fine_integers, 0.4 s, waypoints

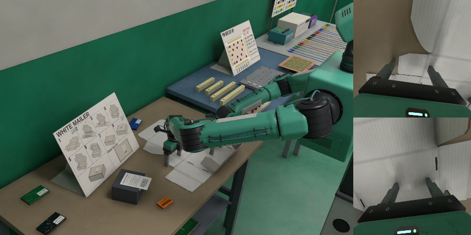R 534 -53 16, 8 0 -100, 2 -100 0, 75. L 647 160 15, 0 -5 -100, 1 -100 5, 90. Base. Camera -147 1413 1152, 46 -72 -52, -81 -58 9
53431,-5256,1557,-31377,-291,-1317,7510,64698,16041,1544,30879,155,67,9043,0,0,0

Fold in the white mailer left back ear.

53496,-5344,989,-31370,-308,-1359,7515,64771,14972,1322,30882,160,81,9043,1,-1,-2
